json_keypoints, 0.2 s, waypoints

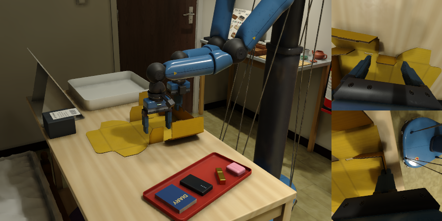R 433 -34 58, 1 0 -100, -100 -1 -1, 2. L 613 145 72, 0 0 -100, 100 1 0, 84. Base. Camera 1072 1240 663, -38 -83 -40, -91 41 0
{"right": {"points": [431.8, -34.3, 177.7, 444.6, -33.7, 57.9, 422.2, -34.0, 57.6]}, "left": {"points": [613.1, 145.5, 192.3, 665.0, 145.5, 72.1, 560.6, 144.3, 72.5]}, "base": [0.0, 0.0, 0.000]}

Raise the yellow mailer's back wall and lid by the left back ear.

{"right": {"points": [432.7, -33.9, 168.5, 442.8, -33.8, 48.5, 422.5, -33.8, 48.5]}, "left": {"points": [615.4, 144.8, 161.7, 667.0, 145.5, 41.4, 562.6, 144.2, 41.9]}, "base": [-0.1, 0.0, 0.000]}
